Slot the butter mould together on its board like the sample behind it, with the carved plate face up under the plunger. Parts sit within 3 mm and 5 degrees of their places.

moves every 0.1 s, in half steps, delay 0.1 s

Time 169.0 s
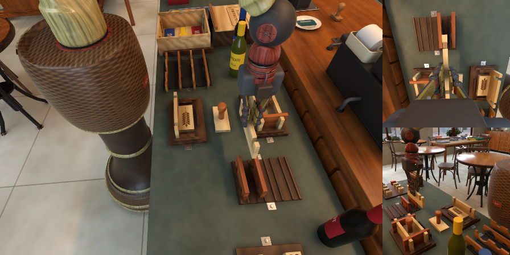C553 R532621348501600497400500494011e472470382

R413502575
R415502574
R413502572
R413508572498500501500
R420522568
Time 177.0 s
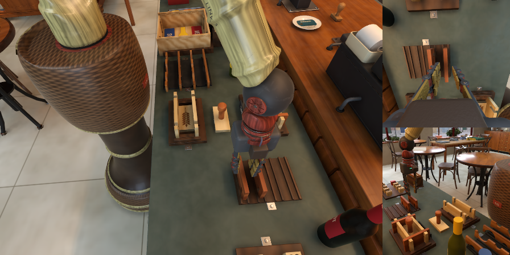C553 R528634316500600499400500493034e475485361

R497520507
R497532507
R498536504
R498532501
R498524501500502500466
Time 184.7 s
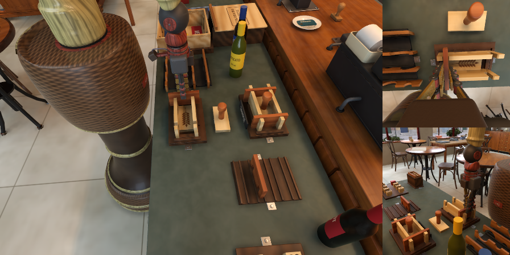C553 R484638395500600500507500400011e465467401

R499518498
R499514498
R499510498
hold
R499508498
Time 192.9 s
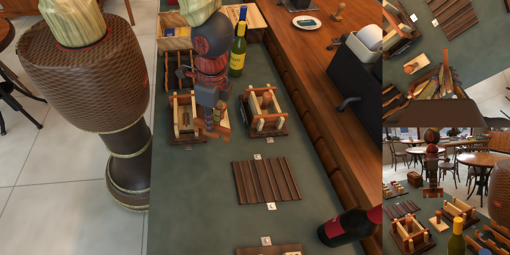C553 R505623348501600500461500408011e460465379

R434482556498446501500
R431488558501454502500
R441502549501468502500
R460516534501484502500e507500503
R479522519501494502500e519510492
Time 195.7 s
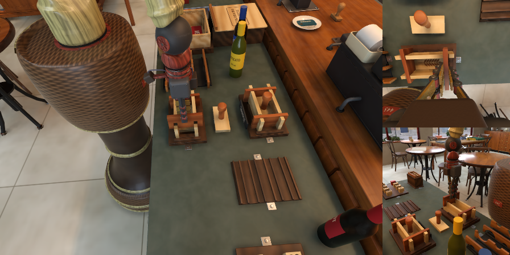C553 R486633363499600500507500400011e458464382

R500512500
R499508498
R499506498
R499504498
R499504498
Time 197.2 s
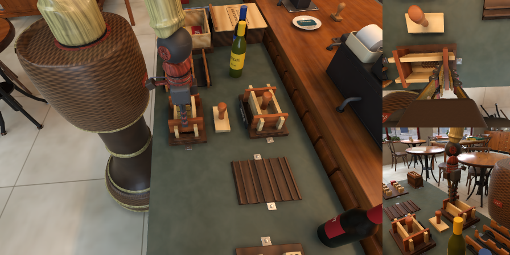C553 R486638363500600500507500400011e461469380

R498520501
R498518501
R498512501
R498510501
hold
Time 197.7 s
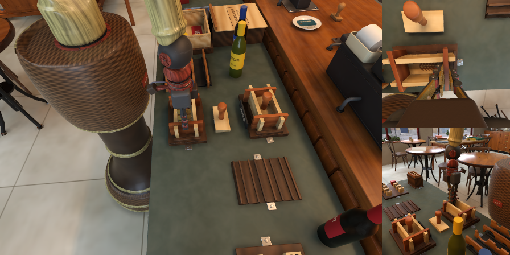C553 R486642363500600500507500400011e464472378

hold
R498504501500500500515
R498500501
R498498501
hold
hold
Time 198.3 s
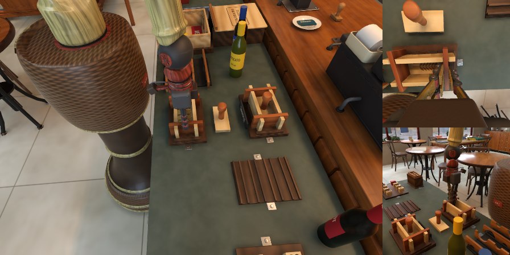C553 R486642363500600500507500400011e464472378

hold
hold
hold
R497480502
R499462503500498500530
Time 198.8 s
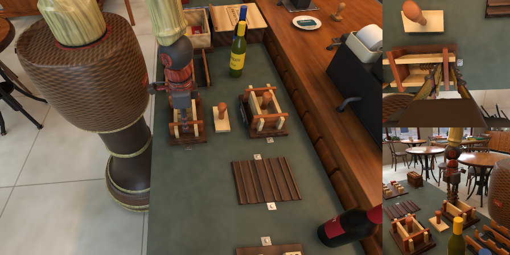C553 R486642363500600500507500400026e464472378

R509446506499492498500
R518442512500482500500
R528452517500466500500
R536468522500452500500
R537480523500444500500
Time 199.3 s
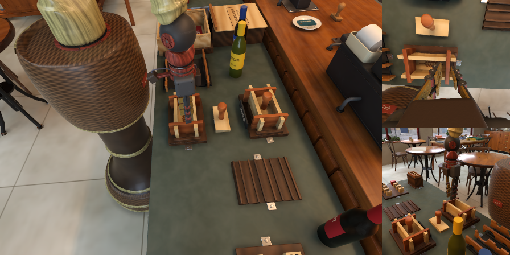C553 R489631364500600500516500401026e459463384

R538484521500442500500
R535486520500440500500
R536486522500440500500
R536486522500442500500
R536486522502444499500
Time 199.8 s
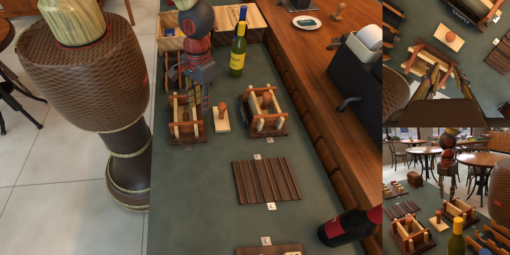C553 R500627370500600500567500426042e462462390

R536488522502442499500
R536488522500442500500
R538490521499442498500
R536492522501444497500
R540498524502446499500
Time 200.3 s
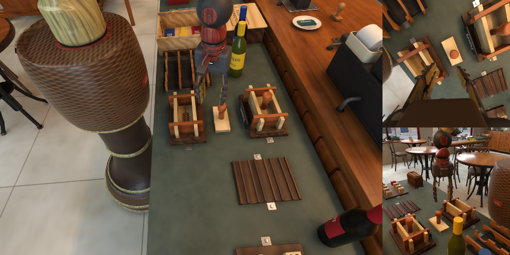C553 R510624375500600499595500470056e465462394

R543504524500452500500
R531518518500470500500
R516526509500488500500
R501522502
R497510499501500497500
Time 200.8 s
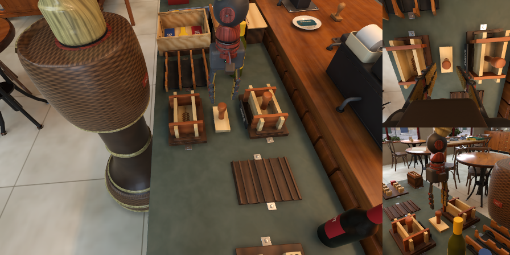C553 R519628380499600500600501503056e472467396

R496502501
hold
hold
hold
R499508498
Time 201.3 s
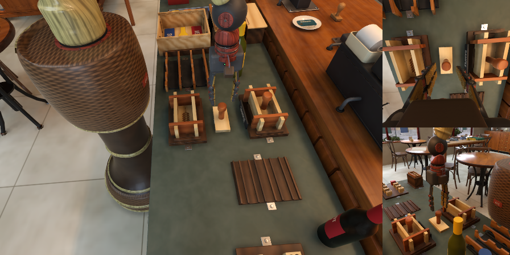C553 R519629380500600500600500503056e472468396

R496520498
R496532498
R497536499
R499530498
R497522499500500500462
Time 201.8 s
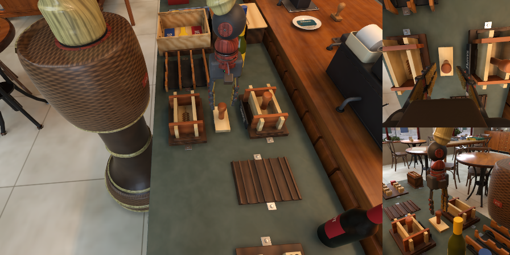C553 R519636380500600500600500503056e476472394

R497512499
R496508501
hold
hold
hold
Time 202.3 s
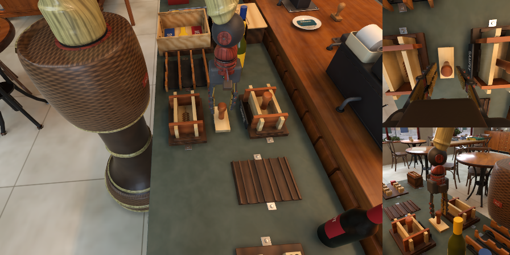C553 R519640380500600500600500503050e478475394

hold
hold
hold
R498482501
R498464501
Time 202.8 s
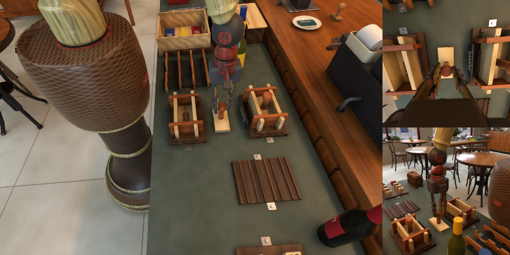C553 R519640380500600500600500503030e478475394

R493436500501500502500
R478416500502498503500
R463406498502498506500
R440414497504498509500
R420432496504498509500
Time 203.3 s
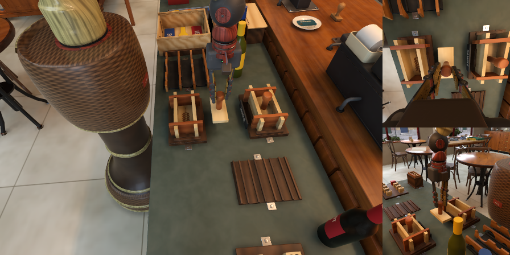C553 R515624380498600501600502504030e468463396

R406452495504498509500
R401472496504498509500
R410486495504498509500
R433506497
R457520497
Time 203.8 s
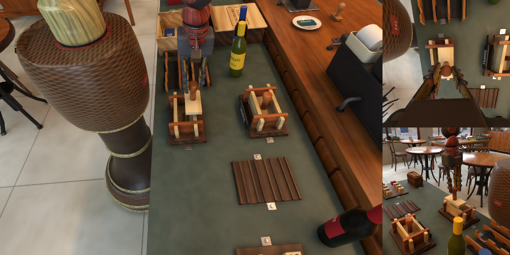C553 R492613379491600504599509506030e452453397

R480522499
R493518500
R497510502
R497504502
R497500499
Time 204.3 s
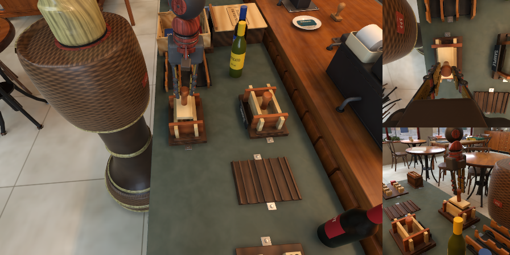C553 R487618379489599505599510506030e454455395

R497498499
hold
hold
R498498501
R498500501499498503500
R498504501
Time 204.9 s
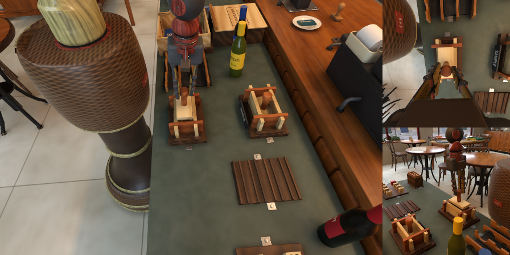C553 R487619378490599505599510506030e454455395

R500506500
R501504497
R502502496
R502500496
R501498497501500497500
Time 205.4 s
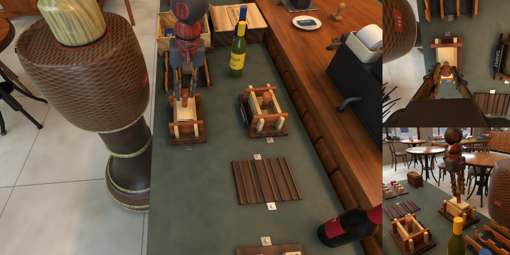C553 R488621378488599504599511507030e456457394

R497498499498500494500
R492500503495500489500
R489502505494500487500
R489504505494500487500
R491504504496500491500
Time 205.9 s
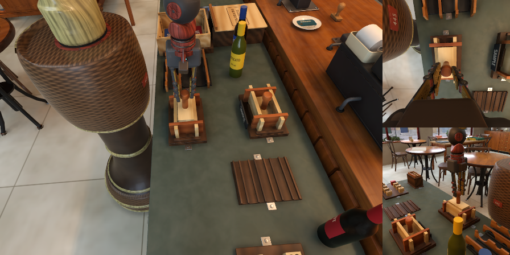C553 R487621378494600502600506507030e454456395

R492504503
R494502502499500498500
hold
hold
hold
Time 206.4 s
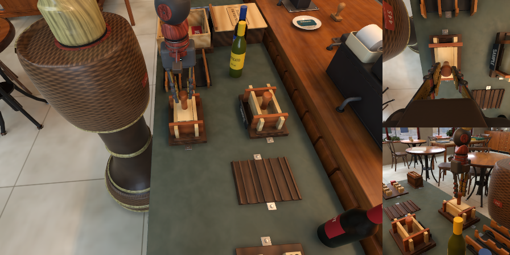C553 R486623379499600500600501507030e453456395

R498504501
R498514501
R498524501
R497528499
R497526499
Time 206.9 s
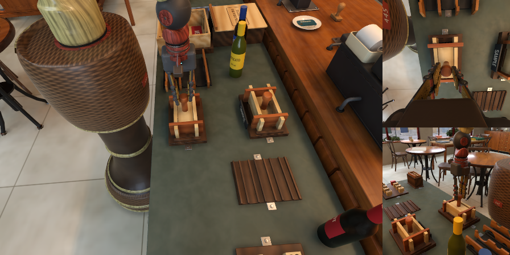C553 R486627379499600500600501507030e455458394

R497522499
R498518501
R498514501
R497510502
R497506499
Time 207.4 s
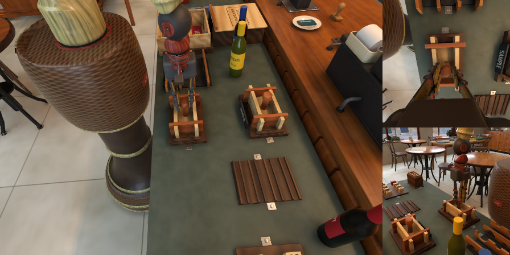C553 R486633379499600500600501507030e460463392

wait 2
R497502499500500500520
R497500499
hold
R497498499
hold
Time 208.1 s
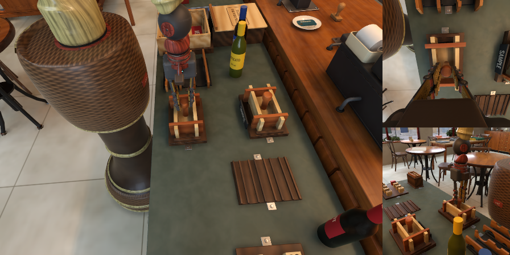C553 R486633379499600500600501507030e460463392

hold
hold
hold
hold
R498484501
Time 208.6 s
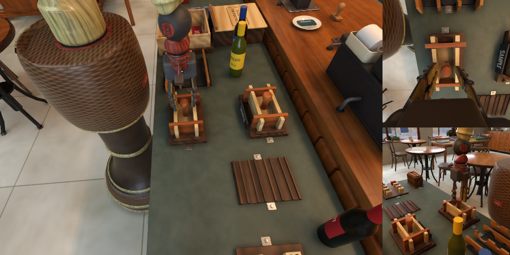C553 R486633379499600500600501507050e460463392

R498468501
R497444502
R494426502
R492410498
R484406498
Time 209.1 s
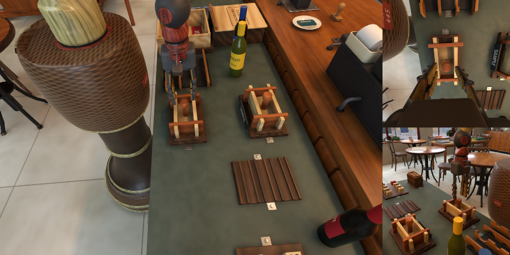C553 R485625379499600500600501507050e452456395

R476416499
R470434498
R472456497
R477474498
R487488499
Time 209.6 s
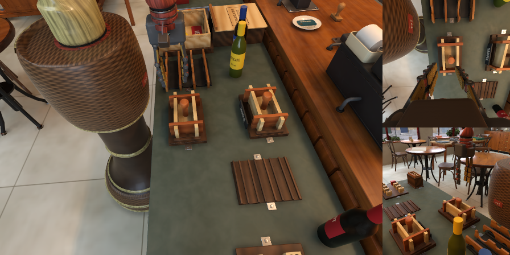C553 R480604379500600499600500507050e434444403

hold
hold
hold
hold
hold
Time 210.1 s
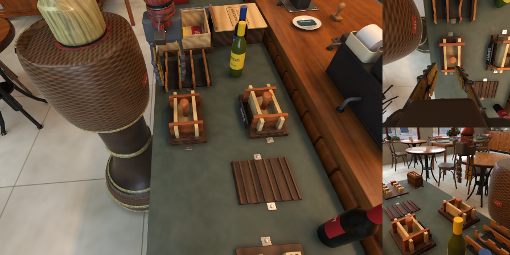C553 R478603379499600500600501507050e433443403

hold
R496498498
hold
hold
hold
hold
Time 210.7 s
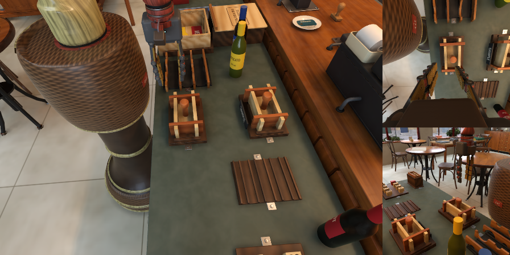C553 R478603378499600500600501507050e433443403

hold
hold
hold
hold
hold
